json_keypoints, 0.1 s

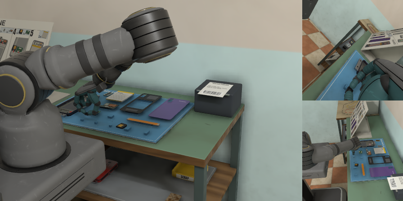R 360 93 850, 0 6 -100, -1 100 6, 3, tips 15 27 91, 15 47 92, 6 37 54. Base. Camera -429 -538 1278, 82 44 -36, 46 -89 -3
{"arm": {"points": [360.2, 85.8, 970.2, 359.9, 81.6, 849.8, 359.7, 104.3, 851.1], "thumb": [14.8, 27.0, 90.7], "index": [15.4, 47.3, 91.7], "middle": [5.7, 37.4, 53.9]}, "base": [0.0, 0.0, 0.000]}

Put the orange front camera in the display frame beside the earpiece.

{"arm": {"points": [387.8, 151.2, 977.9, 387.7, 148.7, 857.5, 387.5, 168.7, 858.8], "thumb": [15.6, 31.0, 89.3], "index": [16.4, 43.9, 90.4], "middle": [5.8, 37.5, 53.8]}, "base": [0.0, -0.1, 0.000]}
